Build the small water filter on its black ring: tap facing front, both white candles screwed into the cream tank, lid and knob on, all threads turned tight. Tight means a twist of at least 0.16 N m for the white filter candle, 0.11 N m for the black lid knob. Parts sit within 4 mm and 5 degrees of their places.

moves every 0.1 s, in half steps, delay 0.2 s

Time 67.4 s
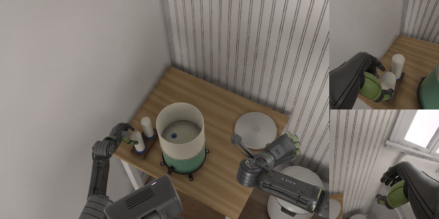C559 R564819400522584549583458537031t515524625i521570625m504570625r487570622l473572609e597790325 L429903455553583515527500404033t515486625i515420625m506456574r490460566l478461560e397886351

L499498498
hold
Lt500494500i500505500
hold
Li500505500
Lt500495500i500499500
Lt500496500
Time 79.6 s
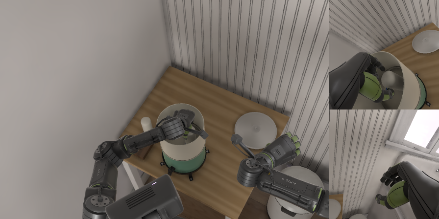C559 R565819399522584549583458537031t515524625i521570625m504570625r487570622l473572609e597790325 L490864439499600501474500403033t515487624i515420625m506456574r490460566l478461559e415854409

L500498497500442500500e503374560
L496500501502438499500e509354556
L493502500500432500500e532366536
L496500498500418500500
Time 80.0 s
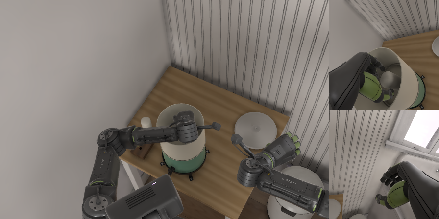C559 R565819400522584549583458536031t515524625i521570625m504570625r487570622l473572609e597790325 L490865439499600501517501401033t515487624i515420625m506456574r490460566l478461559e421841416

L497498500502408499500
L497498500502408499500
L496500498502416499500
L498502497502436499500
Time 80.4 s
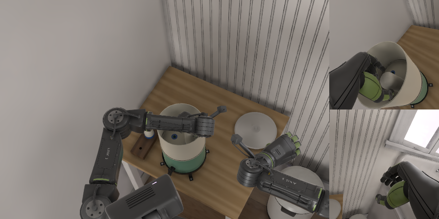C559 R565819399522584549583458536031t515524625i521570625m504570625r487570622l473572609e597790325 L490865439499600501571502430033t515487624i515420625m506456574r490460566l478461559e431814421

L498502497500458500500
L496500498500480500500
hold
hold
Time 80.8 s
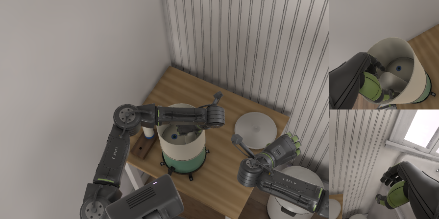C559 R565819400521585549583458537031t515524625i521570625m504570625r487570622l473572609e597790325 L490866439498600501594502465033t515487624i515420625m506456574r490460566l478461559e440806419

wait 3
L497500500
hold
hold
L498498497
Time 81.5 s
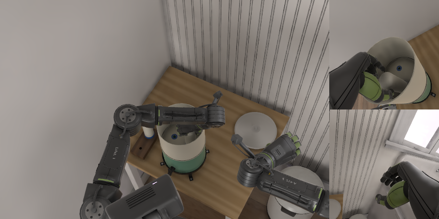C559 R565819399521584549583458537031t515524625i521570625m504570625r487570622l473572609e597790325 L490866439498600501594502466033t515487624i515420625m506456574r490460566l478461559e441806419

L501496494e508486497
L502494493e512482496
hold
L499498496499500498500
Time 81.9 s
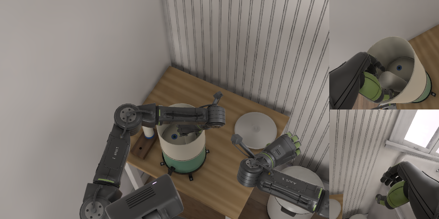C559 R565819400521584549583458537031t515524625i521570625m504570625r487570622l473572609e597790325 L490866439498600501594502466033t515486624i515420625m506456574r490460566l478461559e442804419

hold
hold
Lt499495500i500505500
Le503490498
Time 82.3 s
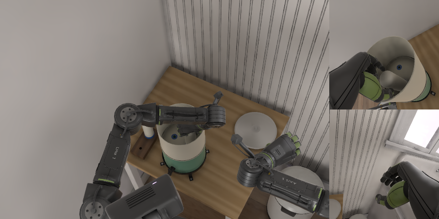C559 R565819400521585549583458537031t515524625i521570625m504570625r487570622l473572609e597790325 L490866438499600501594501466032t515485624i515420625m506456574r490460566l478461559e442804419

L497498500500502500500i500505500
L497496500499504498500t500496500i500505500e500480497
L497496500499518498500t500496500i500499500e499466496
L497498500500536500500i501504500
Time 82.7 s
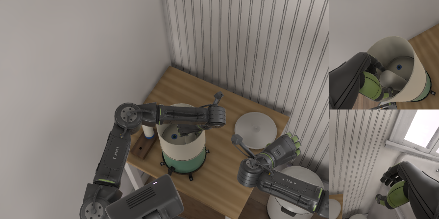C559 R565819399521584549583458537031t515524625i521570625m504570625r487570622l473572609e597790325 L490866438499600500594501465026t515481624i515425625m506456574r490460566l478461559e442803418

L496498498500560500500t501488498i502513498m500500497r500500498l501499498e474472502
L494498499498580501500t501480495i503522495r500500497
L494498499498594501500t501478494i503523494m500500497l501499497
L497498500499600498500t501476494i503524494m500500497r500500497
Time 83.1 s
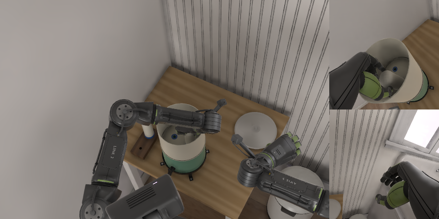C559 R565819399521584549583458537031t515524625i521570625m504570625r487570622l473572609e597790325 L490866438499600500576501435023t516479625i515426625m506456573r490460565l479461558e439796418

L497498500499602498500m500500497r500500497l500500498
L497498500497604500500t501477494m500500497l500500498
L496498498498604501500m500500497r500500497l500500498e406500495
L496500498498602501500
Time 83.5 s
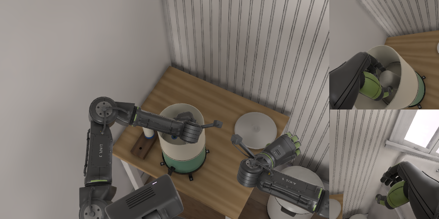C559 R565819399521584549583458537031t515524625i521570625m504570625r487570622l473572609e597790325 L490866438499600500512500401023t515479624i516427625m506456569r491460561l479460556e423793419

L498500497497600500500m500500497r499499497l500499498e418506487
L498500497497596500500
L495500496497584500500m500500497l500499498
L498500497497572500500
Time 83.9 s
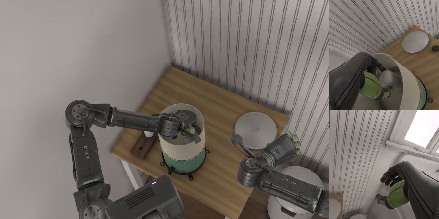C559 R565819400521585549583458537031t515524625i521570625m504570625r487570622l473572609e597790325 L490866438499600500440500420022t515479624i516426625m506456566r490459558l479459553e404793417

L498500497496564501500t502477494m500499498r500499499l500499498
L498500497496562501500
L499500498498562501500e492544506
L499500498498564501500r500499499e501570512
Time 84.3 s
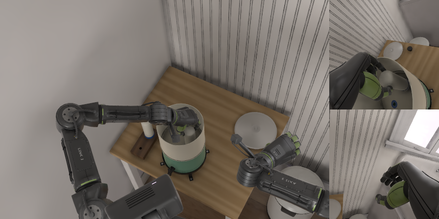C559 R565819400522584549583458537031t515524625i521570625m504570625r487570622l473572609e597790325 L490865438499600500407499462023t515479624i516426625m506456563r490459557l478458551e396794415

L498500497498568501500e512584513
L498500497498580501500e532574513
L498500497498592501500
L498500497498600501500
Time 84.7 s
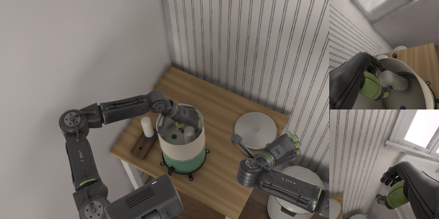C559 R564819400522584549583458537031t515524625i521570625m504570625r487570622l473572609e597790325 L490866439499600500401499510023t515479624i516426625m506455563r490458556l478458551e396807417

L498500497498604501500
L496500498500606500500e607506512
L496500498501606502500e615486506
L496498498501604502500
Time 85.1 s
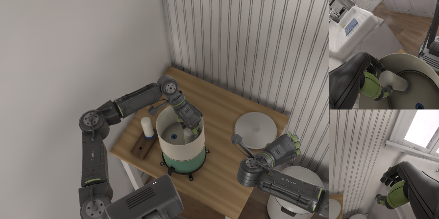C559 R565819400522584549583458536031t515524625i521570625m504570625r487570622l473572609e597790325 L490866439500600499434500575023t515479624i516427625m506455563r490458556l478458551e410816421

L496498498501598502500
L496498498501574502500
L494498499501546502500
L494498499501530502500
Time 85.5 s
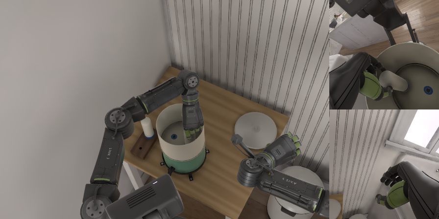C559 R565819399522585549583458537031t515524625i521570625m504570625r487570622l473572609e597790325 L490866438500600500501500600023t515479624i516427625m506455563r490458556l478458551e432814421

L494498499501526502500e528490494
L496498501500528500500
L496498501500528500500t504477494r500499500
L496498498500522500500
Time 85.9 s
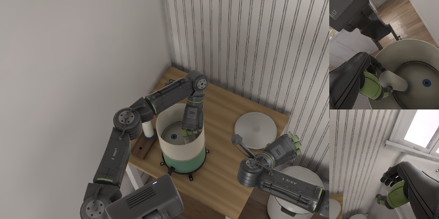C559 R565819399522584549583458536031t515524625i521570625m504570625r487570622l473572609e597790325 L490866438499600500525500597023t515479624i516427625m506455563r490458556l478458551e440813419

L496498498500514500500
L496498498500512500500
L496498498500512500500
L494498499499512498500
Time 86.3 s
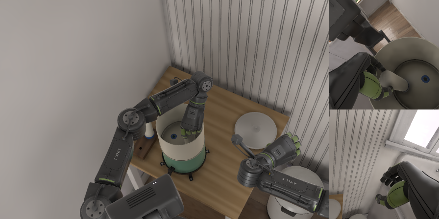C559 R565819399521585549583458537031t515524625i521570625m504570625r487570622l473572609e597790325 L490866438499600499540501592023t516479625i516427625m506455563r490457556l478458551e444812418

L494498499499512498500
hold
hold
L495496496t502482496i502518496e503492498
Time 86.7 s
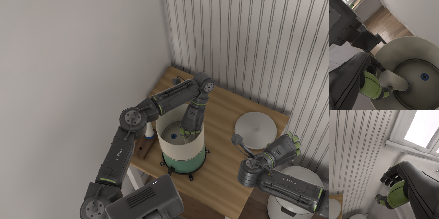C559 R565819399521584549583458537031t515524625i521570625m504570625r487570622l473572609e597790325 L490866438500600499547501588023t516479625i516427625m506455563r490457556l478458551e445810418

L495494494500496500500t500494499i500506499
L495494494500482500500t500501500i500499500
L496492495500464500500t500503500i500496500
L496492498500440500500t501504500i500494500
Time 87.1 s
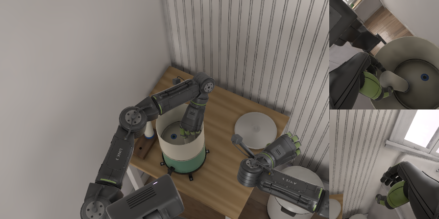C559 R565819400521585549583458537031t515524625i521570625m504570625r487570622l473572609e597790325 L490866438500600499545501589025t515481625i516427625m506455563r490457556l478458551e444809418

L498494497502420499500t501506500i500493500m500501505r500502503l500502504e441504514
L496496498502406499500t500504500i499497500m500502507l500501503
L496496498500398500500m500502508r500502507l501502506e403498510
L498496497500396500500m500500506r500500504
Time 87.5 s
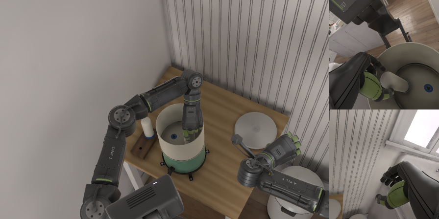C559 R565819399521584549583458537031t515524625i521570625m504570625r487570622l473572609e597790325 L490865438500600500498500600033t516486625i516420626m506456565r490458557l478459552e436810420

L498496497500394500500t500499500m500499504r500501503l500500503e395486496
L498498497502394499500m500499503r500500502l500500502
L498496497502396499500r500500502l500501502
L500494497502402499500r500500502l501501502e432466483
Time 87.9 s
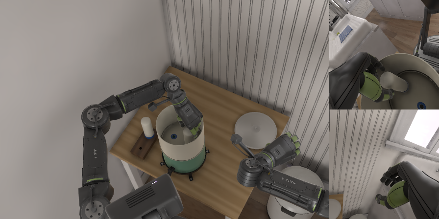C559 R564819400521585549583458537031t515524625i521570625m504570625r487570622l473572609e597790325 L489865438499600499422500562033t515486625i515420625m506457573r490459563l478460557e408807420

L500498497500408500500r500500502
L500498497500420500500e475438484
L499500498502432499500
L500498500503440500500
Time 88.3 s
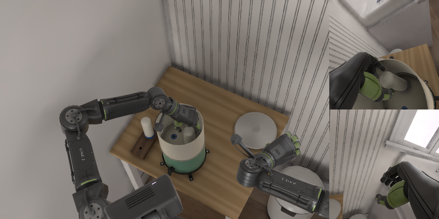C559 R564819400522584549583458537031t515524625i521570625m504570625r487570622l473572609e597790325 L489864438499600499400499506033t515486625i515420625m506456574r490459565l479461559e398801417

L500498497500442500500e523434488
L499496496500444500500e523452490
L499496498500446500500e510492500
L500498500500446500500e505514506
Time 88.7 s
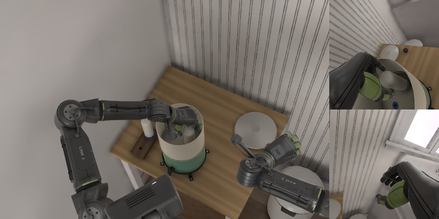C559 R565819400522585549583458537031t515524625i521570625m504570625r487570622l473572609e597790325 L489864438500600499409499458033t515486625i515420625m506456574r490459566l479461559e399784413

L498498501500444500500
L500498500503428500500
L502496499503412500500
L502496499502402499500e576492511
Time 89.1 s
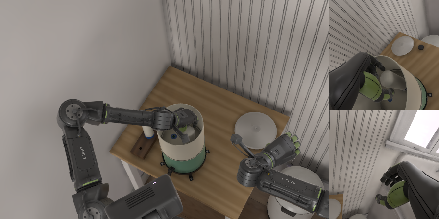C559 R564819400522585549583458537031t515524625i521570625m504570625r487570622l473572609e597790325 L489864438499600498431498428033t515486625i515420625m506456574r490459566l479461559e401786414

L500498497500398500500
L499500498501396502500e601496504
L499502498501394502500
L499502498501394502500
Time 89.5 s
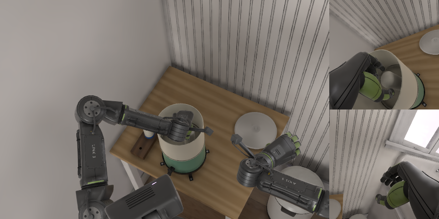C559 R565819399522584549583458537031t515524625i521570625m504570625r487570622l473572609e597790325 L490864438501600499496499400033t515486625i515420625m506456574r490459566l479461559e415785417

L498502497498396501500e585522496
L498502497498402501500
L498502497501412502500
L498502497501432502500
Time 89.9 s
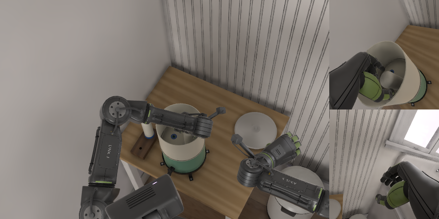C559 R565819400522585549583458537031t515524625i521570625m504570625r487570622l473572609e597790325 L490865438500600499568499427033t515486625i515420625m506456574r490459566l479461559e434788417

L498500497500452500500
L498500497499474498500
Lt499502500
L497500500500500500500
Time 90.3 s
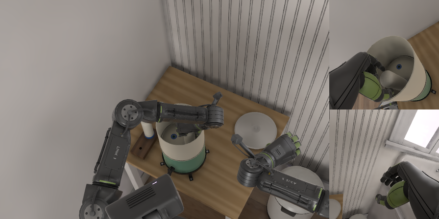C559 R565819400521585549583458537031t515524625i521570625m504570625r487570622l473572609e597790325 L490866438500600499594500466032t515485625i515420625m506456574r490459566l479461559e443794416

hold
L499498498t500502499
Lt500503499e508494497
Lt500495500i500505500
L499496498
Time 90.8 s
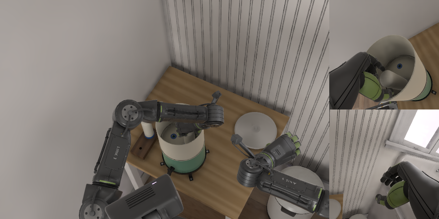C559 R565819400521584549583458537031t515524625i521570625m504570625r487570622l473572609e597790325 L489866438500600499594500466031t515485624i515420625m506456574r490459566l479461559e444793416

L497496500i500505500
Lt500496500i500506500
L496498501500510500500t500499500i500501500
L496498501500526500500t501493499i501508499m500500499
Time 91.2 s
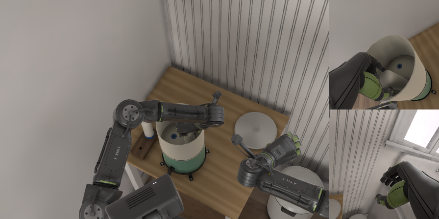C559 R565819399521584549583458537031t515524625i521570625m504570625r487570622l473572609e597790325 L490866438500600499594500466026t515481624i515424626m506456574r490459566l479461559e444793416

L497498500500546500500t501484496i502516496m500500497r500500497l500500498
L497498500502568499500t501476494i503523494
L497498500500586497500m500500497l501500497e450472503
L497498500499596498500t501477494i503523494m500500497r500500497l501499497
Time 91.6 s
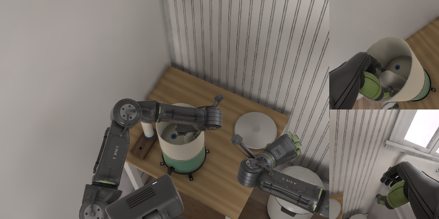C559 R565819399521585549583458537031t515524625i521570625m504570625r487570622l473572609e597790325 L490866438500600499586500449023t516480624i515426625m506456573r490459565l479461559e441791416

L497498500499602498500m500500497
L498498501499604498500m500500497r500500497l500500498e415490504
L498498501499602498500m500500497r500500497l500500498
L499498498499602498500e409502496
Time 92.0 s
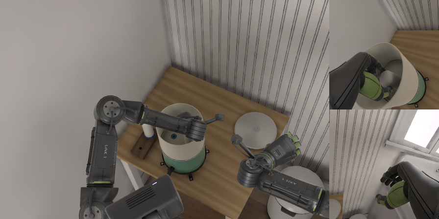C559 R565819399521584549583458537031t515524625i521570625m504570625r487570622l473572609e597790325 L489866438500600499523499403022t515479624i514427625m506456568r490459561l479460555e423786417

L499498498500590500500t502476494m500500497r500499497l500499498
L499498498502564499500
L499498498499542498500
L499498498499534498500t501476494m500499498r499499499l500499499
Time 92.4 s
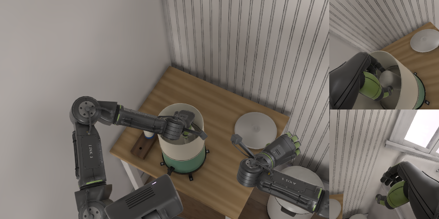C559 R564819400521585549583458537031t515524625i521570625m504570625r487570622l473572609e597790325 L490866439499600499460499408023t515479624i514427625m506456566r491459558l479460553e409786416

L499498498500532500500e482498496
L499500498500532500500
L499500498498534501500e494488495
L498500497497542500500
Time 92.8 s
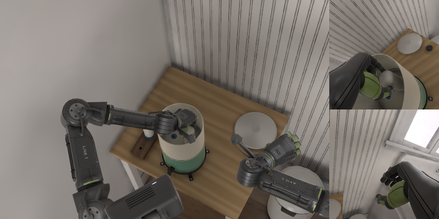C559 R565819400522584549583458537031t515524625i521570625m504570625r487570622l473572609e597790325 L489866439500600500434500425023t515479624i514427625m506455563r490458556l478459552e402787415

L498500497497550500500
L499500498500554500500
L500500497500556500500e482548509
L500500497500558500500e475580514
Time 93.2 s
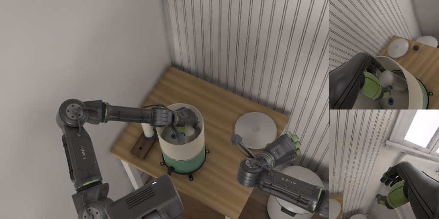C559 R565819400522584549583458537031t515524625i521570625m504570625r487570622l473572609e597790325 L490866439500600498416499447023t515479624i514427625m506455563r490458556l478459552e400786414

L499500496499562498500e480590513
L500500497499564498500e497586512
L499500498500574500500e519594516
L499500498500590500500t500477494i504523494r500499499
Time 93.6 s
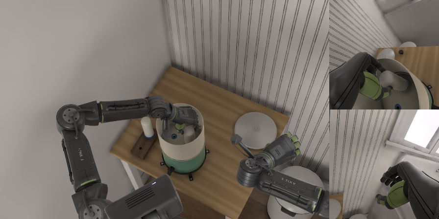C559 R564819400522584549583458537031t515524625i521570625m504570625r487570622l473572609e597790325 L490866439500600499400500492023t515479624i514427625m506455563r490458556l478459552e396803417

L499500498500600500500
L499500498500604500500
L499498498499606498500
L499498498499606498500e612498506
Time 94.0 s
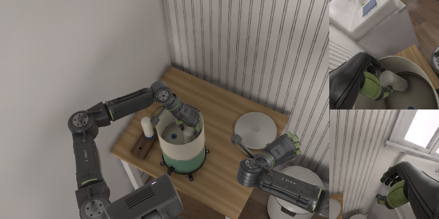C559 R565819400522584549583458537031t515524625i521570625m504570625r487570622l473572609e597790325 L490866439500600499412500547023t515479624i515427625m506455563r490457556l478459551e404814419

L499498498502604499500
L497498500503606500500e613486490
L498498501501600502500
L498498501501590502500e588486481
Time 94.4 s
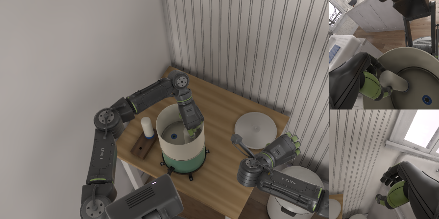C559 R565819400522585549583458537031t515524625i521570625m504570625r487570622l473572609e597790325 L490866439501600499470501595023t514479624i515427625m506455563r490457556l478459551e426815421

L497498500500572500500e562480486
L497496500500552500500t503477494
L496496501501530502500
hold
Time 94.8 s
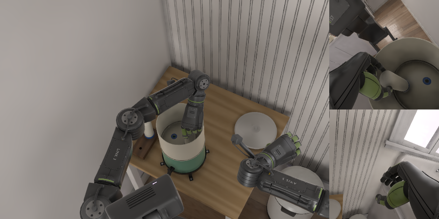C559 R565819399522584549583458536031t515524625i521570625m504570625r487570622l473572609e597790325 L490866439501600498535502594023t514479624i515427625m506455563r490457556l478459551e443812418

hold
hold
L496496498t502479495i502521495
L495494494502496499500t501491498i501510498
L497494492502482499500t500501500i500499500
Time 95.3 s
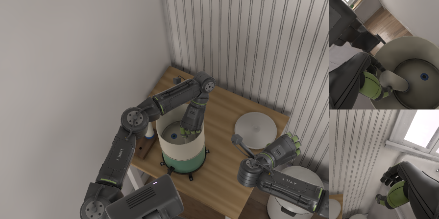C559 R565819399521584549583458537031t515524625i521570625m504570625r487570622l473572609e597790325 L490866439500600499547501588023t514479624i515426625m506455563r490457556l478459551e446810418

L498492494500464500500t500502500i500497500e486498505
Re500500500 L496492495500440500500t500504500i500495500e467498510
L496494498500420500500t501506500i500493500m500501504r500501502l500501502e440502513
L494496499500406500500i500496500m500501506r500502506l500501503
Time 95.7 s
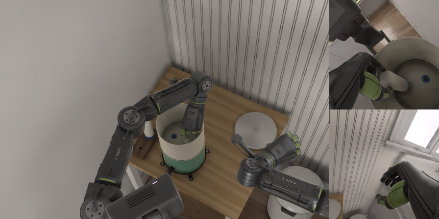C559 R565819400521585549583458537031t515524625i521570625m504570625r487570622l473572609e597790325 L490866438500600499534501594026t514481624i515425625m506455563r490457556l478459551e443809419

L496496498500398500500t501503500i500499500m500500506r500501505e404498512
L496498498500396500500m500500506r500501503l501502504
L496496498500396500500m500500506r500500502e392486496
L498496497502396499500r500500502l501501503
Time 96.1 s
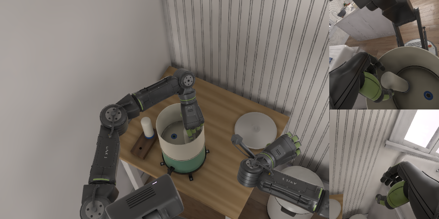C559 R565819400521584549583458537031t515524625i521570625m504570625r487570622l473572609e597790325 L490865439500600499469500595034t515487624i515420625m506456568r490459560l478460554e426809421

L499498496502396499500r500500502
L499498496502402499500r500500502l500500502e430468483
L499498498500410500500r500500502
L499498498500422500500r500500502l500500502e472444483
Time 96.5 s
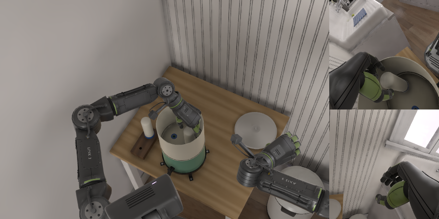C559 R564819399521584549583458537031t515524625i521570625m504570625r487570622l473572609e597790325 L490864438499600499411500546033t515487624i515420625m506456574r490459563l479461557e404805419

L500498497500436500500e496432485
L500498497500444500500r500501501
L499498498501446502500
L499498498501446502500e528440487
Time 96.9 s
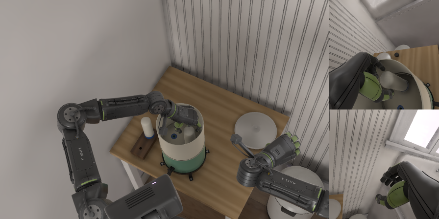C559 R564819400522584549583458537031t515524625i521570625m504570625r487570622l473572609e597790325 L490864438500600499401500489033t515487624i515420625m506456574r490459565l479461559e397793416

L499498498500448500500e520468493
L499498498500448500500e507502502
L499498498502446499500e500528510
L500496500502432499500e508540517
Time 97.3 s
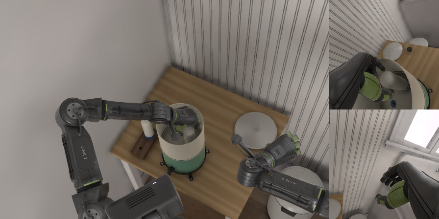C559 R565819399522585549583458537031t515524625i521570625m504570625r487570622l473572609e597790325 L490864438500600499412499452033t515487624i515420625m506456574r490460566l479461560e402781413

L498496501501412502500
L500496500501400502500
L503498498503396500500e593492510
L502500499503394500500
